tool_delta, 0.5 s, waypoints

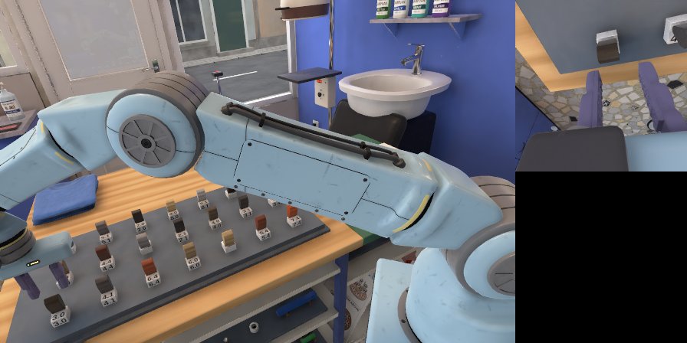R -425 389 356, -1 100 0, 90 1 44, 34. Base. Camera 495, -5 48 88, 99 10 0

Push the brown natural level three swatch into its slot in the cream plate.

R503498503500500500500 B500500500
